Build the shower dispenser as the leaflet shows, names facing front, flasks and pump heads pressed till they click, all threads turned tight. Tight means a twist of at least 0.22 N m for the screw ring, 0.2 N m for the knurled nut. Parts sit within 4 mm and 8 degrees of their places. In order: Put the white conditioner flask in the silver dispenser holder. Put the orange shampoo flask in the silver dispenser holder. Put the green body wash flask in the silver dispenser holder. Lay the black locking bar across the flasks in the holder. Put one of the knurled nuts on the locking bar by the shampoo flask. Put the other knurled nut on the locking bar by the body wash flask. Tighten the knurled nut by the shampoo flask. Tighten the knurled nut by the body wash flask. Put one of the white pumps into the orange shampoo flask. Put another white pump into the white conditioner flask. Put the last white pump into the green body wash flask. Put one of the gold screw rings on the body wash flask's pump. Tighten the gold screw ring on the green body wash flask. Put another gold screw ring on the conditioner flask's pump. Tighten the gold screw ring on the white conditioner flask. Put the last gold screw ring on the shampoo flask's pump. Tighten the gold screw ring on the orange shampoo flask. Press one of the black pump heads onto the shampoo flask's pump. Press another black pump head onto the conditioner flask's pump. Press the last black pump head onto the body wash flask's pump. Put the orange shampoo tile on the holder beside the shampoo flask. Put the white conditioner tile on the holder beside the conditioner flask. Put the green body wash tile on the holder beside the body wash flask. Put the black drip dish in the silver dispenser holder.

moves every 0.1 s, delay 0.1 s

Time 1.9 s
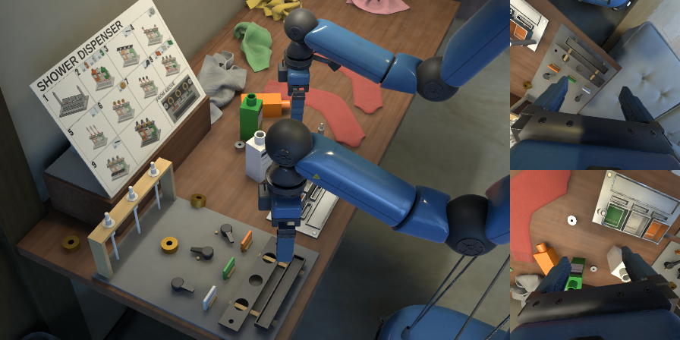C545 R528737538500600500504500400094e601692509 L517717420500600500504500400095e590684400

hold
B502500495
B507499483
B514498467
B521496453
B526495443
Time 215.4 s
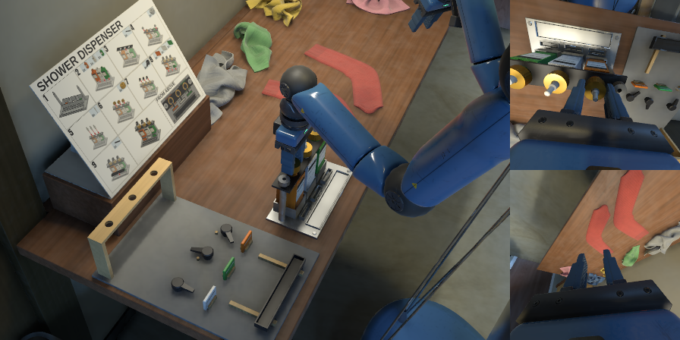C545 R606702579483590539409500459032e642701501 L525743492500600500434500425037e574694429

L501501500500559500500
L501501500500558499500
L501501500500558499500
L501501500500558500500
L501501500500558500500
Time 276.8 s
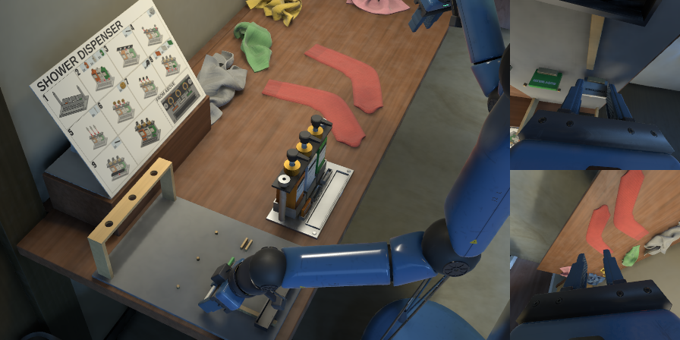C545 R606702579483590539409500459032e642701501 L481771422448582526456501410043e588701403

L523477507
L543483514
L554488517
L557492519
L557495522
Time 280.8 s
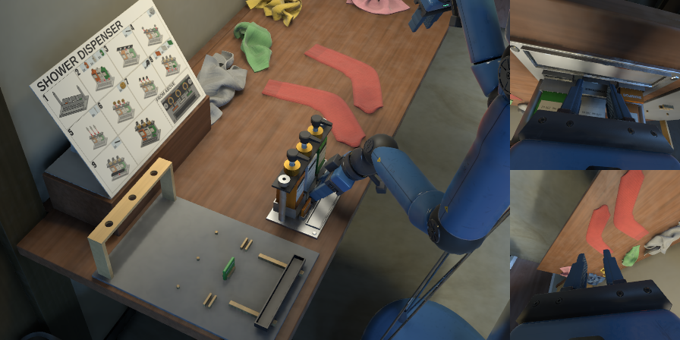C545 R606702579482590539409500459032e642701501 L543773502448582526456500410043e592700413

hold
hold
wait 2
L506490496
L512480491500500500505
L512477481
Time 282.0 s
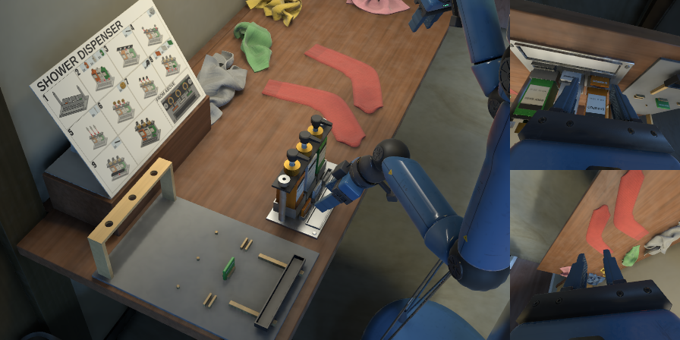C545 R606702579482590539409500459032e642701501 L543763480451584525455501411058e600700390

L465500454498499498500
L461500457499499498500
L457500461499500498500
L454500464498500499500
L452500467498499499500
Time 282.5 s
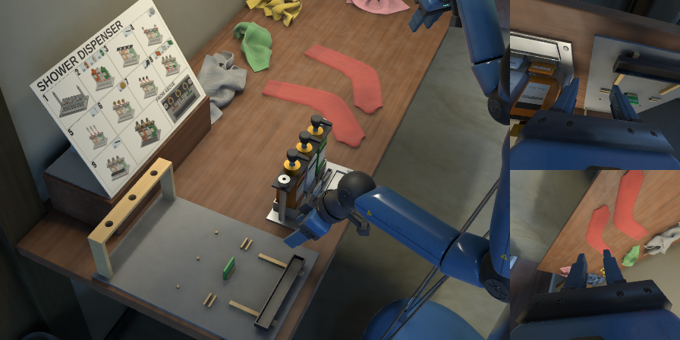C545 R607702579482590539409500459032e642701501 L522763455455586523455501411058e608700392

L451501470499499499500
L456501475499500499500
L462500480499500499500
L471499486499499499500
L480499490
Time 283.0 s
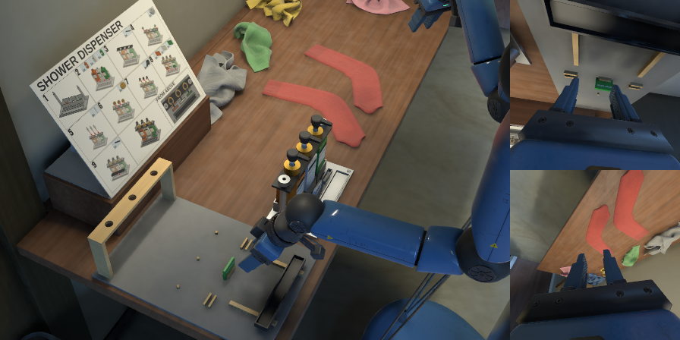C545 R606702579483590539409500459032e642701501 L499763441457588522456501410058e598701401

L490500495499500500500
hold
L500499500
hold
hold
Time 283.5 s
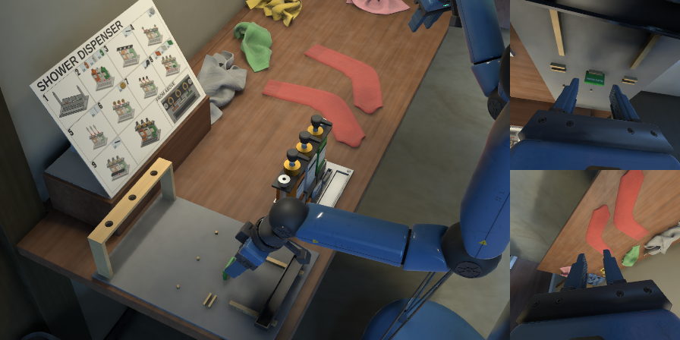C545 R606702579482590539409500459032e642701501 L495763439458588521456500410058e595701402

hold
L496508502
L492515504
L491517505
L492516505
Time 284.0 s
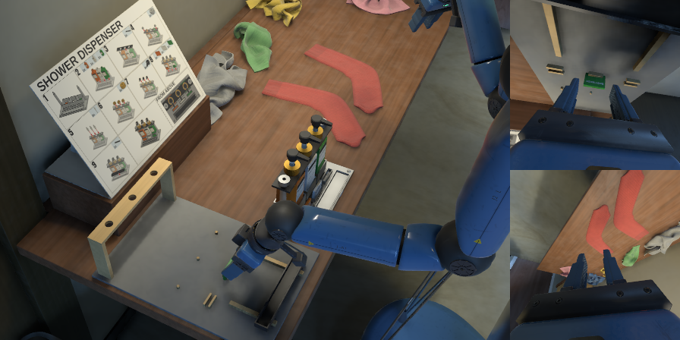C545 R606702579482590539409500459032e642701501 L492768440458588521456500410058e592701403

L494513504
L496509502
L498504501
L500501500
hold
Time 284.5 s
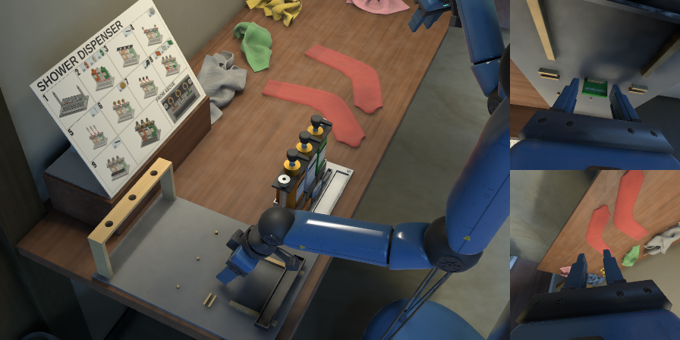C545 R606702579482590539409500459032e642701501 L490773442458588521456500410058e588701404

L500500500500500500460
L500500500500500500460
L500499500500500500460
L500499500500500500460
L500500499500500500460
L500500499500500500490
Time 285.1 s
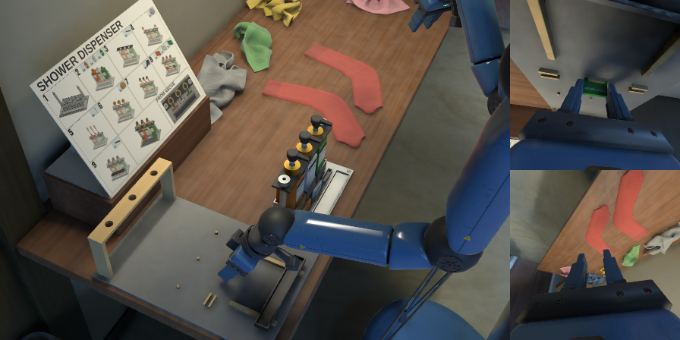C545 R606702579483590539409500459032e642701501 L490773442458588521456500410043e588701404

L500500500500500500490
L500500500500500500490
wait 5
L501488500
L504477501
L522477507
L541482513
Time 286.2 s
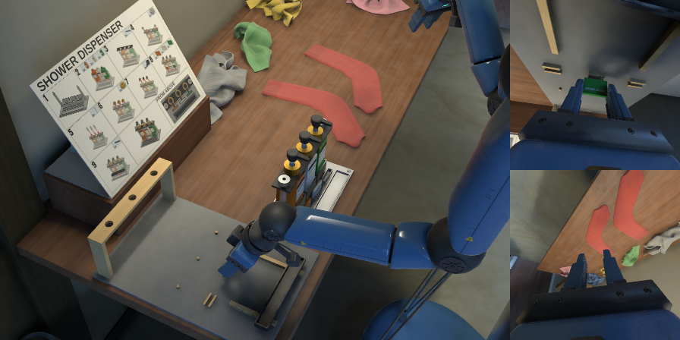C545 R606702579483590539409500459032e642701501 L492766442457588521456500410043e593701403

L552488515500500500500
L556493517
L556496520
L554496523
L551496528
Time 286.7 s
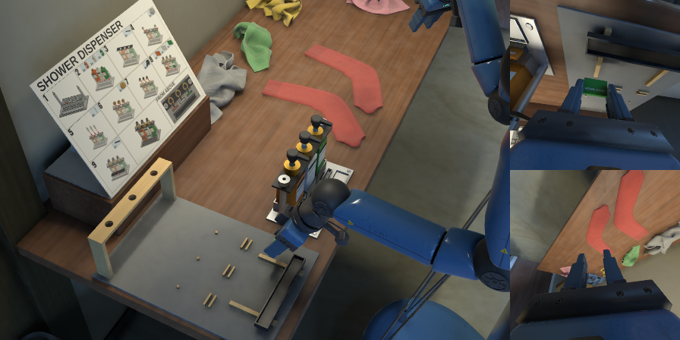C545 R607702579482590539409500459032e642701501 L521761452457588520456499410043e609699390

L549497533
L545497538
L540497543
L533497550
L527498554
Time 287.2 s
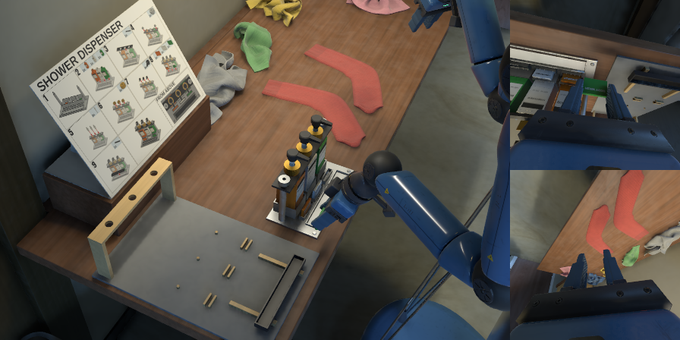C545 R606702579483590539409500459032e642701501 L545759473457588521456500410043e600700389

L518499557
L511499559
L504499559
L499501555
L498507546
